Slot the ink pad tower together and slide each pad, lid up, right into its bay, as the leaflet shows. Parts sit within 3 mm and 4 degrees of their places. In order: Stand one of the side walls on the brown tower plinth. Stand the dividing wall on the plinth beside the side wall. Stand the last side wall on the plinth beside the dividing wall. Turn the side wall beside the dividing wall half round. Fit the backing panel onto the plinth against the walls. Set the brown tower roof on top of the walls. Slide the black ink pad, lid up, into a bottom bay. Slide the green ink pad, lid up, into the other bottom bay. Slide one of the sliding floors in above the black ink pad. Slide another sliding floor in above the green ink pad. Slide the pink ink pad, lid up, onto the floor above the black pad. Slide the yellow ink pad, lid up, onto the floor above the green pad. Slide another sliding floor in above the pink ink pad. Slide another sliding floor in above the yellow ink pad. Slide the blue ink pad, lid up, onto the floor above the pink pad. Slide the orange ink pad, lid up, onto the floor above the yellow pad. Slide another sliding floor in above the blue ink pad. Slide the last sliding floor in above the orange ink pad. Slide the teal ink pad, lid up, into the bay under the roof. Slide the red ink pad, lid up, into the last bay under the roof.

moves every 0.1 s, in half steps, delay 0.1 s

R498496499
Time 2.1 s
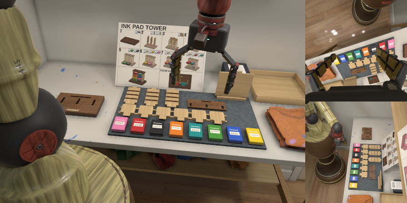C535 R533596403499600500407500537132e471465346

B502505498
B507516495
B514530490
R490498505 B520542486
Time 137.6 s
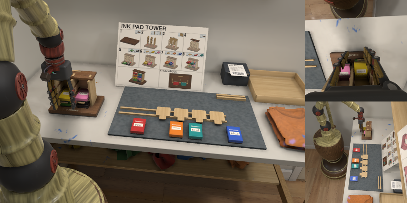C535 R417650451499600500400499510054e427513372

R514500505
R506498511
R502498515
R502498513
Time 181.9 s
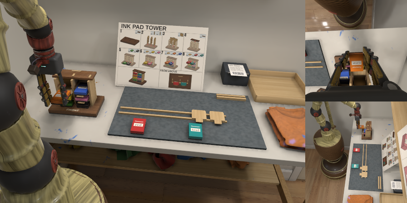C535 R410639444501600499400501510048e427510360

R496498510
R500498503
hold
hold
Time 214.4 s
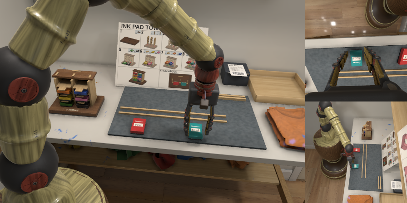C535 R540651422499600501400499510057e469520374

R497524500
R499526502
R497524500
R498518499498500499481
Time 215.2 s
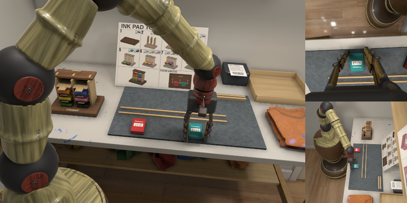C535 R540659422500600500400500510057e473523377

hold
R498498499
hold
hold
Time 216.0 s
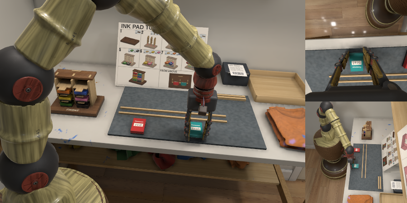C535 R540657422500600500400500510048e471522376

R445460508
R417470512
R397476514
R389474514
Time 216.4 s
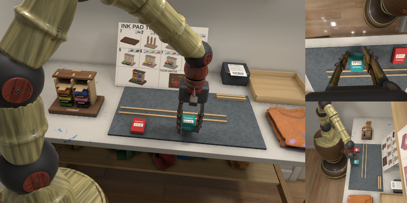C535 R530649423500600500400500510048e462517372

R386476514
R386476514
R388476516
R388476516
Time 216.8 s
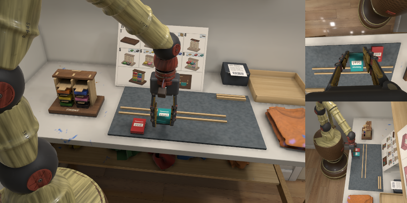C535 R507645426501600499400501510048e448513366

R387476513
R387476513
R387476513
R388476516
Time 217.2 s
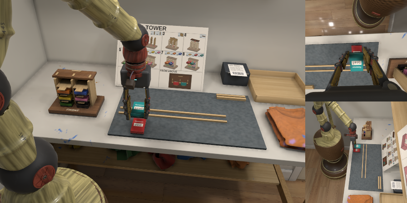C535 R481640430502600499400502510048e434510356

R388476516
R388474516
R389474514
R389474514
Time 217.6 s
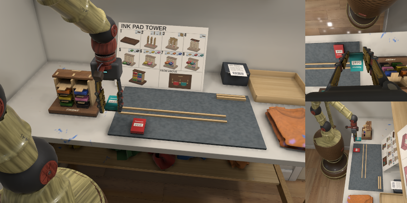C535 R461636433502600499400502510048e430509350

R390476513
R393478515
R408484526
R429492536
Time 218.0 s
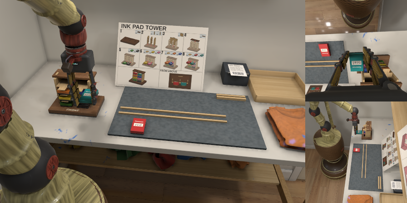C535 R436631436502600499400502510048e429509347

R454500540
R474504533
R489502522
R496498510
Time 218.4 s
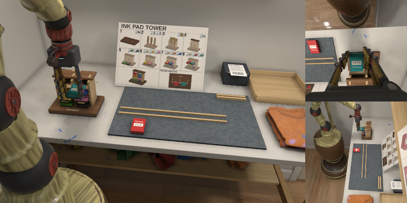C535 R427632444501600499400501510048e429509354

hold
hold
hold
hold
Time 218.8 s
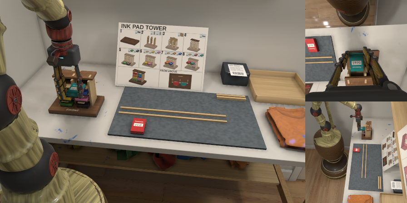C535 R426631445500600499400500510048e429509354

hold
R503498497
hold
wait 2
R502498510
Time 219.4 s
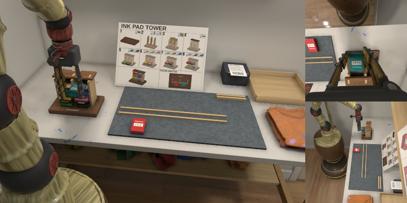C535 R427632445500600499400500510048e429509355

R504498525
R507500541
R507498549
R506498548
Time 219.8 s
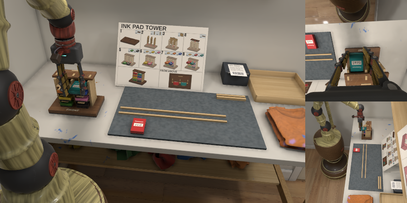C535 R428632453500600499400500510048e429510363

R505498539
R504498522
R502498510502500501510
R500498503502500501506
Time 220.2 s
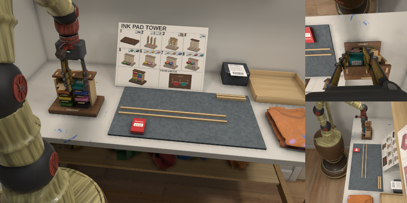C535 R428632459500600499400500510048e429510368

R502498501
hold
hold
hold
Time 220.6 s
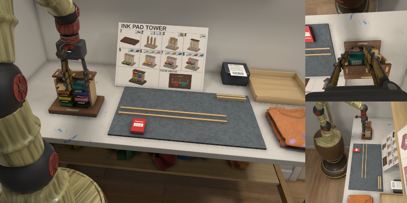C535 R428633459500600499400500510054e429511369

hold
hold
R500496484
R498496472
R497498458
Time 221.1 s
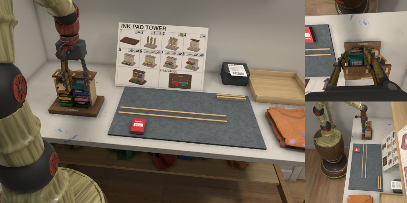C535 R428633458500600499400500510054e429510368

R501498453
R522504463
R540508479
R539510492
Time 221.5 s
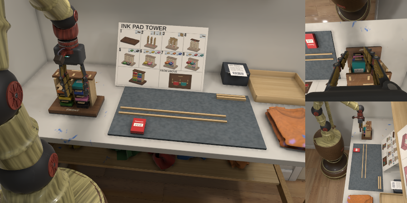C535 R431633450500600500400500510054e430509361

R527506500
R513502506500500497500
R506498511
R502496513501500498500
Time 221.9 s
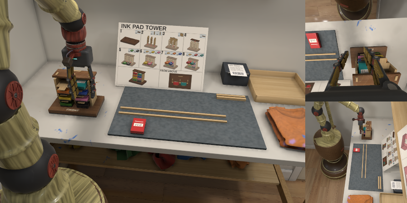C535 R435635451500600499400500510054e430510363

R502496513
R502496507
hold
hold
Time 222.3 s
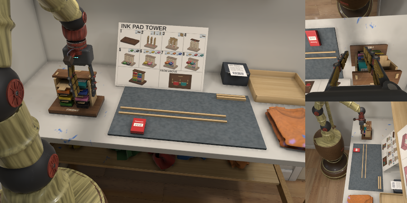C535 R436635453500600500400500510054e430510364

hold
hold
R501494487
R501490474500500500503
R509488463
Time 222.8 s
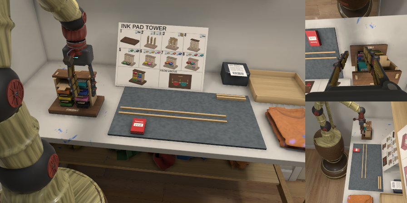C535 R435635452500600500400500510054e430510362

R522492460
R547504462
R569516464
R586524463
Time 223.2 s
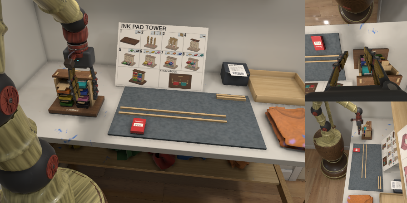C535 R440634445500600500400500510057e430509357

R594526460
R598528458
R599528457
R599528457
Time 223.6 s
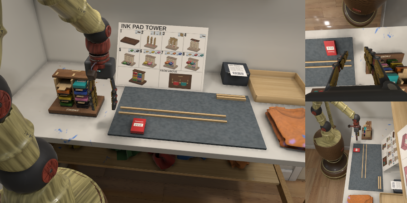C535 R461641437499600500400499510057e433510357

R596528457
R591526460
R580522464
R557520475
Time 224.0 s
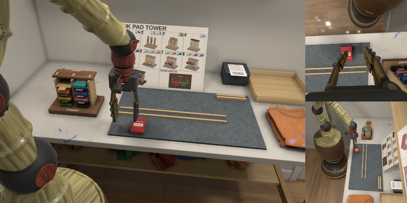C535 R478646430499600500400499510057e437511360

R533518487
R515514495
R505508497
R500502497
